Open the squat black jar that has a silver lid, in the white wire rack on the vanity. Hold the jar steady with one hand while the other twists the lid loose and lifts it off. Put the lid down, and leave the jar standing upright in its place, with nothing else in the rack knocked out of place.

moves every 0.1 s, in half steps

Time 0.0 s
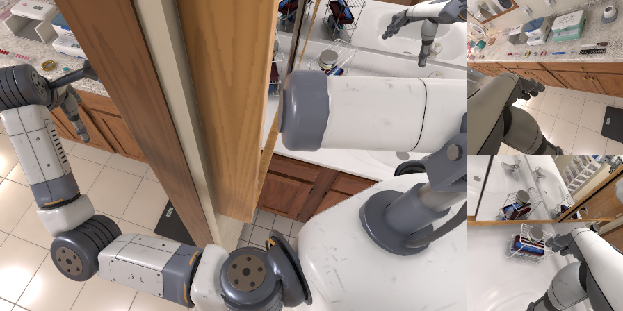C559 R603616397499600499455500590096t515488623i521606624m504606625r487607622l472604602e644617341 L414620349500600500544501410096t515512623i521394624m504394625r487393622l472396602e440616279

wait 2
Ri501500500r500489501l500498501
Ri502500500m501500500r500458494l502476507
Ri502500500m502500500r502437467l506446496
Rm502500500r503449447l507439468
Rr502477457l505462455
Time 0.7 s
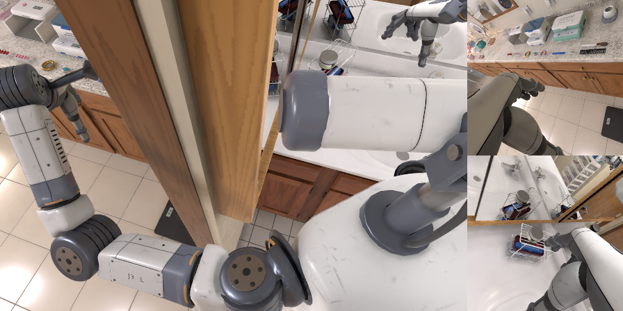C559 R603616397499600499455500590096t515488623i523605624m506606625r489543590l477550597e644617341 L414620349500600500544501410096t515512623i521394624m504394625r487393622l472396602e440616279

Rl501489465
Rl500500486
Rr500500498l501500497
Rr500500498l501500498
Rr500500498 Li501500500r500511501l500502501
Rr500500498l500500498 Li502500500m501500500r500542494l502524507
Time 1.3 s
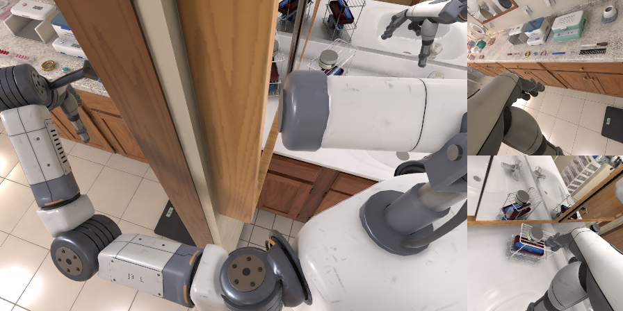C559 R603616397499600499455500590096t515488623i523606624m506606625r490539569l479538562e644617341 L414620349500600500544501410096t515512623i521394624m504394625r488396622l472396603e440616279

Rr500500498 Li502500500m502500500r502563467l506554496
Rl500500499 Lr503551448l507561468
Rr500501499l500501499 Lr502523457l505539455
Rr500501499 Ll501510465
Ll500499484
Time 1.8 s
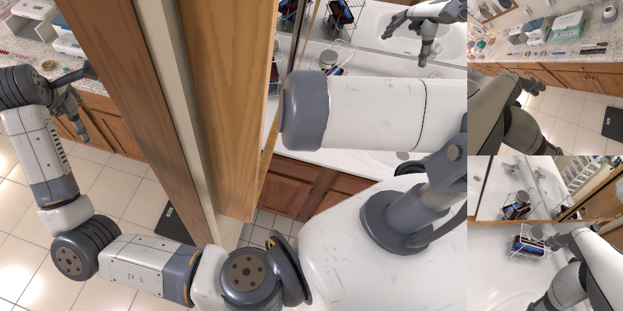C559 R603616397499600499455500590096t515488623i523606624m506606625r490540567l479539560e644617341 L414620349500600501544501410096t515512623i523394624m506394625r490460571l479462566e440616279

Lr500500498
R500504500 L500504500r500499496l501500497
R500518500e500518500 L500518500r500500498e500518500
R500534500e500534500 L500534500r500500498e500534500
R500548500e498548501 L500548500r500500498e500544497
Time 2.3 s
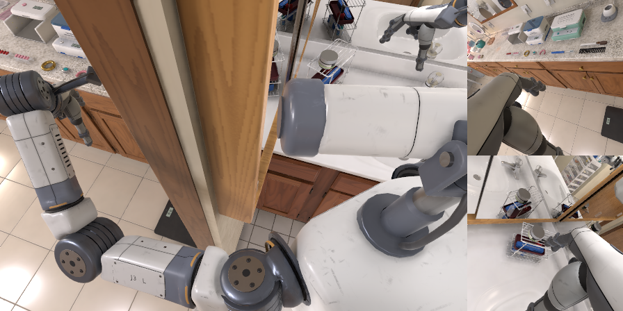C559 R603621397499600499455500590096t515488623i523606624m506606625r490540566l479539560e643621341 L414625349500600500544501410096t515512623i523394624m506394625r490460568l479461560e440620279

R500548500e497550500 L500546500e500544497
R500544500e497546500 L500544500e500542497
R500534500e500534500 L500536500e500534500
R500532500e500532500 L500532500e500532500
R500532500e500532500 L500532500e500534500
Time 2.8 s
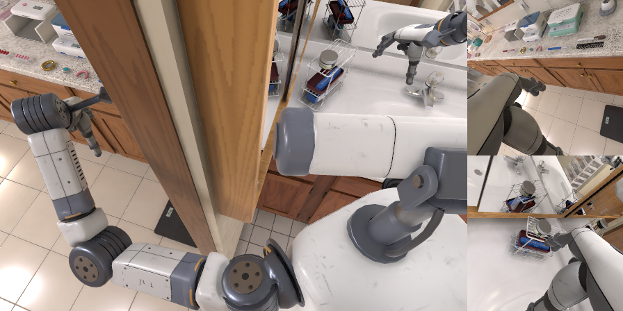C559 R603632397499600499455500590096t515488623i523606624m506606625r490540566l479539560e643633341 L414636349500600501544501410096t515512623i523394624m506394625r490460566l479461560e440630278

R500532500e502530499 L500532500e500534500
R500524500e504522499 L500524500e499528506
Le500516503
hold
hold
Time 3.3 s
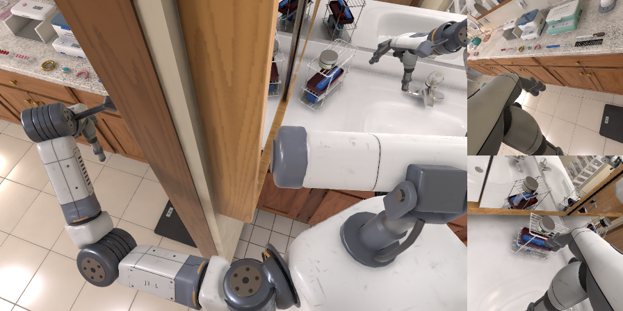C559 R603637397499600499455500590096t515488623i523606624m506606625r490540566l479539560e644637341 L414640349500600501544501410096t515512623i523394624m506394625r490460566l479461560e440636279

hold
hold
R496510512501510504500t500501500i500497501 L502518472501502484500t500495501i501505501m500505500
R494520526501520512500t500511503i500492503m500494501r500500498l500500499 L504538443502504469500
R491526536502528516500t500504501i500496501m500495500r500500499l501500500 L505552421504506458500t500496501i500504501m500505500
